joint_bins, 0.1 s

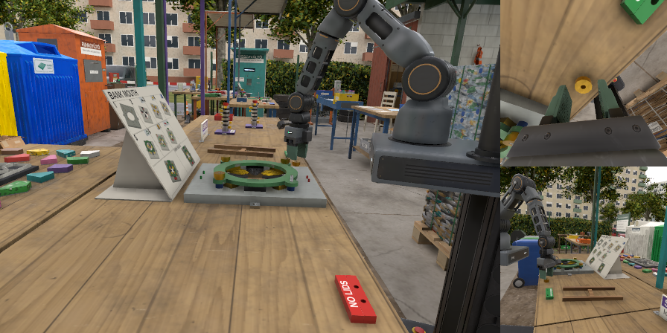R joints 21 40 118 -2 21 8, 423 -141 40, 1 -1 -100, -45 -89 1, 45. Torso joints 589. Base. Camera 222 1007 302, 30 -92 -26, -95 -32 3

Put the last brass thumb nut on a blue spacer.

128 132 126 128 125 128 123 128 128 128 128
